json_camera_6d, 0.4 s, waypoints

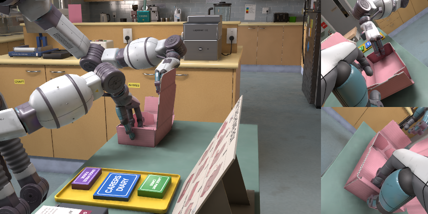R -95 93 1364, 22 96 18, 34 -25 91, 4, tips 21 39 153, 31 63 154, 6 65 153. L 7 -49 1584, -4 100 0, 26 1 96, 23, tips 24 -29 133, 25 -89 135, 9 -54 93. Base. Camera 1269, -2 -97 -26
{"right": {"position": [-0.095, 0.093, 1.364], "rotation": [-0.913, 0.137, 0.384, 0.343, -0.250, 0.905], "gripper": 0.004, "thumb": [0.021, 0.039, 0.153], "index": [0.031, 0.063, 0.154], "middle": [0.006, 0.065, 0.153]}, "left": {"position": [0.007, -0.049, 1.584], "rotation": [-0.963, -0.042, 0.265, 0.265, 0.008, 0.964], "gripper": 0.023, "thumb": [0.024, -0.029, 0.133], "index": [0.025, -0.089, 0.135], "middle": [0.009, -0.054, 0.093]}, "base": [0.000, 0.000, 0.000]}

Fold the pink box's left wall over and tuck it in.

{"right": {"position": [-0.095, 0.097, 1.367], "rotation": [-0.915, 0.134, 0.382, 0.341, -0.251, 0.906], "gripper": 0.000, "thumb": [0.024, 0.065, 0.145], "index": [0.029, 0.049, 0.148], "middle": [0.006, 0.060, 0.151]}, "left": {"position": [0.031, -0.026, 1.654], "rotation": [-0.959, -0.046, 0.281, 0.266, 0.206, 0.942], "gripper": 0.031, "thumb": [0.024, -0.023, 0.135], "index": [0.024, -0.094, 0.137], "middle": [0.009, -0.054, 0.093]}, "base": [0.000, 0.000, 0.000]}
